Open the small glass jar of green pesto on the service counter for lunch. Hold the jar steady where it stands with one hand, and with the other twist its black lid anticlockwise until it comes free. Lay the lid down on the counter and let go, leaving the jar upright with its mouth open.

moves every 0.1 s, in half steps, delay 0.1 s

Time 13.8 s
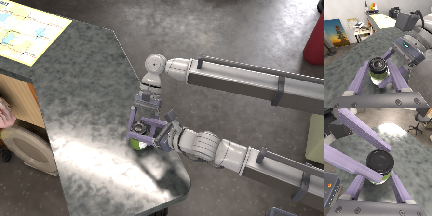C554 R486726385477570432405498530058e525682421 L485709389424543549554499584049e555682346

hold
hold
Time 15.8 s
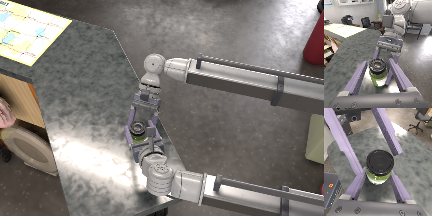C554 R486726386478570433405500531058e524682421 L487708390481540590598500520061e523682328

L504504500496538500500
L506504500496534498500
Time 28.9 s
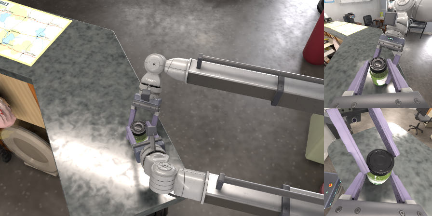C554 R486726386478570432405499531058e524682421 L486709389465542584592500538049e534682331

L504498498500462500500
L504498498500460500500
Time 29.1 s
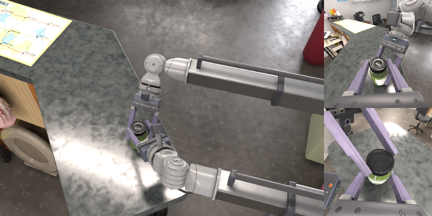C554 R486726386478570432405499531058e524682421 L486709389457542580588500548049e537682332

L502498498500460500500
L504498498500462500500
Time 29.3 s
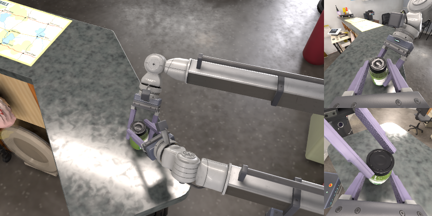C554 R486726386478570432405499531058e524682421 L486709389445542572580500560049e544682336

L504498498500462500500
L504496496500460500500
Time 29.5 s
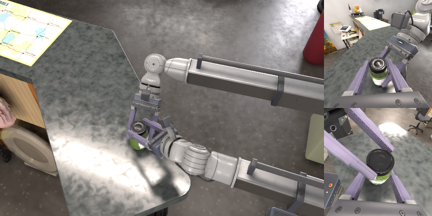C554 R486726386478570432405499531058e524682421 L485709389433542561568500574049e552682342

L504494498500468502500
L504492498500478504500
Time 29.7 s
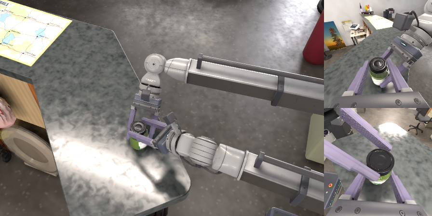C554 R486726386478570432405499531058e524682421 L485709389425542551556500583049e556682347

L504490498502488504500
hold
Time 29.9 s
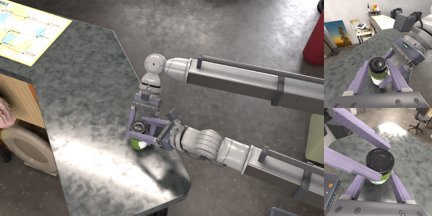C554 R486726386478570432405500531058e524682421 L485708389421541546551500586049e557682349

hold
hold
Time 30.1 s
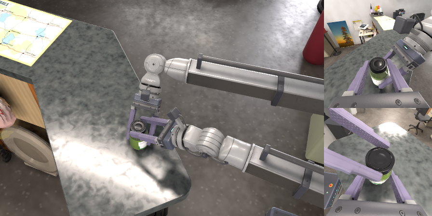C554 R486726386478570432405500531058e524682421 L485708388421540546550500586049e558682349

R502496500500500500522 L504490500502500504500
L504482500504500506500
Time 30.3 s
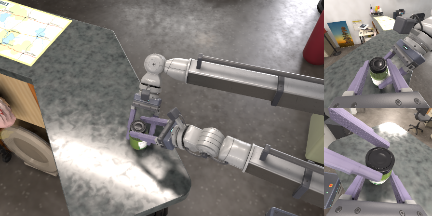C554 R486726386478570433405500531058e524682421 L485707388421540546550500586049e558682349

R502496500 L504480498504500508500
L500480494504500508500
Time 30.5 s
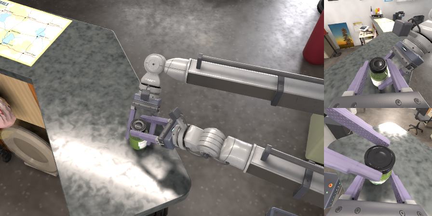C554 R486726386478570432405500531063e524682421 L485705388420537547550500586050e559682348

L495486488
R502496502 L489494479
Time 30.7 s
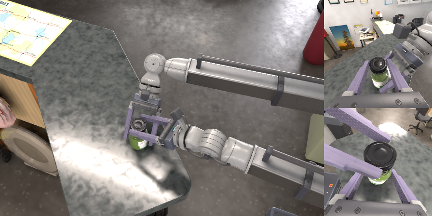C554 R486726386478570432405500531080e524682421 L485704387419535547550500586050e558682347

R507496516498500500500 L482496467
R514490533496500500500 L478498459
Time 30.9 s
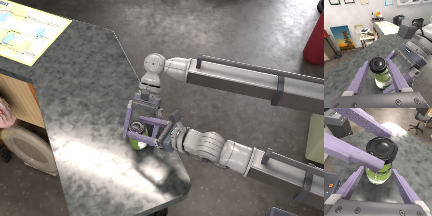C554 R486726386478570432405500531080e524682422 L483704385419535547550500586050e558682346

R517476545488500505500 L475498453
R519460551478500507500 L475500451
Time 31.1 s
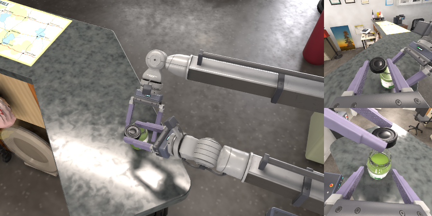C554 R487725391477569431405500531080e525682425 L481704381419535547550500586051e555682342

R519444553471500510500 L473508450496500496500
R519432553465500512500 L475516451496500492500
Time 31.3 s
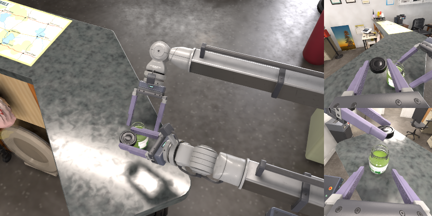C554 R490719398475559423405500531080e529682437 L477705374419536547550500586051e551682336

R519424553463500512500 L477518455496500492500
R519420551461500512500 L480516459496500492500
